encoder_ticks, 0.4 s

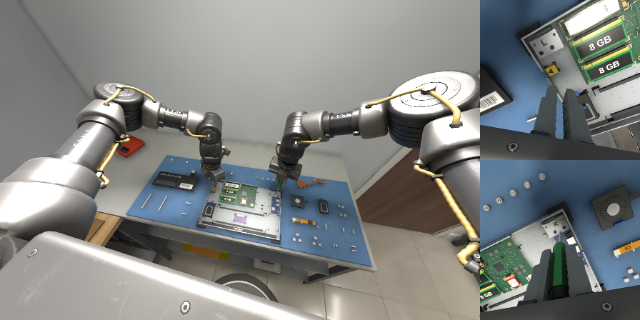R joints 102 0 -127 87 -54 14 8, 534 -53 130, 0 0 -100, -18 -98 0, 16. L joints 91 27 -114 102 -72 0 -54, 482 228 99, -8 6 -99, -62 -79 0, 9. Torso joints 797. Base. Head 14 48. Camera 127 19 691, 65 16 -74, 24 -97 0
3205,2048,603,3033,1436,2205,2134,16,3085,2356,751,3204,1233,2046,1428,9,797,0,0,2048,2207,2593

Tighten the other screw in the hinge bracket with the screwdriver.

3210,2038,591,3032,1450,2210,1562,0,3085,2355,751,3204,1232,2046,1429,10,796,0,0,2048,2205,2593
